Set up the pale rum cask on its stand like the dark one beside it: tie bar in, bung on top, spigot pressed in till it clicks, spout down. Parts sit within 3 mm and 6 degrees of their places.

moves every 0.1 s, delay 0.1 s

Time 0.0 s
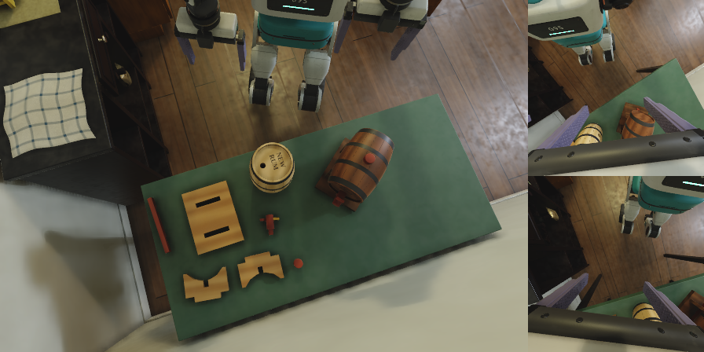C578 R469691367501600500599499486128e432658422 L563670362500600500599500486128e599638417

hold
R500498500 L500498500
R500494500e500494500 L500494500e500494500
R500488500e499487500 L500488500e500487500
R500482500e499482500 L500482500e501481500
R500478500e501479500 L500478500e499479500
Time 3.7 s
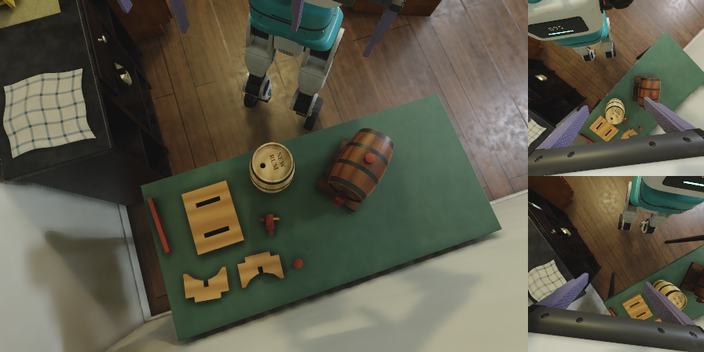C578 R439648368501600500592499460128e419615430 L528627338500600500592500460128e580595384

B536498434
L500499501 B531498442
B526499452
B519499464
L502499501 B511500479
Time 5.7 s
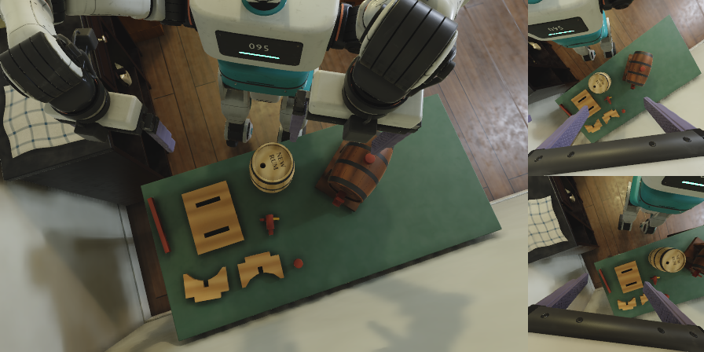C578 R439648296500600501599500485128e401615353 L532627289500600500599500485128e568595345

R498499502 L498499501
hold
hold
hold
L500502498500500500492
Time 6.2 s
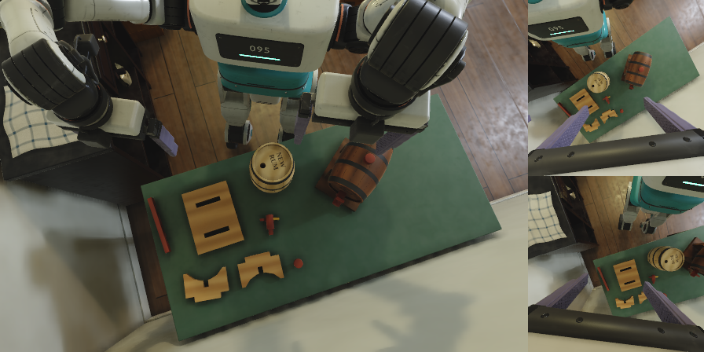C578 R439648294501600500599499486128e402615349 L533626289500600500599500487128e569595344

L498507496
L497515493499499500469e509505492
L494527486498497499500e516509485
L492537479497496500460e518513479
L491543476497496500465e517517475
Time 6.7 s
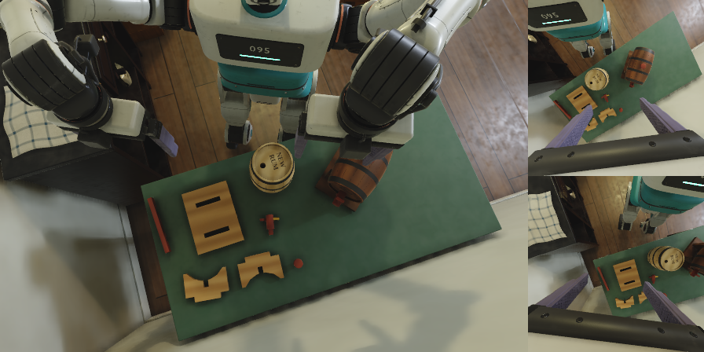C578 R439647294501600500599499487128e402615349 L531635284501600498599499489098e572597341

L490544477497496500474e514520473
L490544477497496500500e510520474
L490544476496496500500e506518477
L490544476496496500500
L490544477497496500500
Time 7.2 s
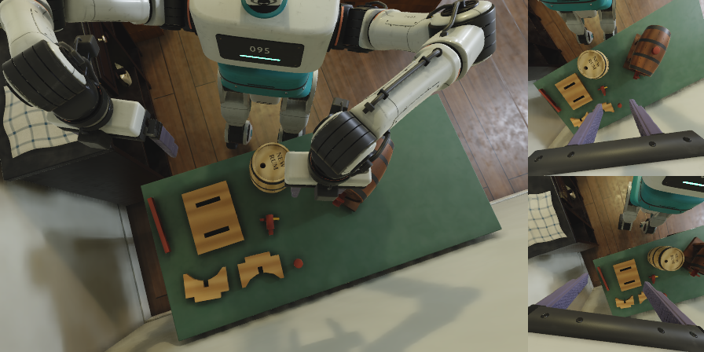C578 R439648294501600500599499487128e402615349 L525660271502600492600498497062e579607327

L490544477497496500500
L489544476496496500500e491512486
L490544476496496500500e492516483
L490543476496496500500e493521480
L490543476496496500500e491521481
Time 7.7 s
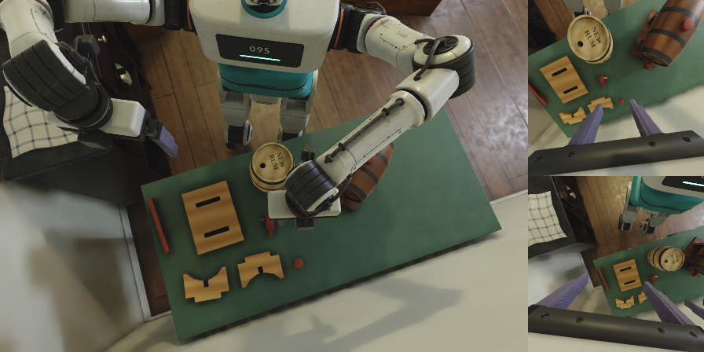C578 R439648294501600500599499487128e402615349 L520684259503599487600497505062e575615318

L490544476496496500500e488519483
L490544477497496500500e486519485
L490544476496496501500e487524483
L490544476496496501500e489529482
L490544476496496500500
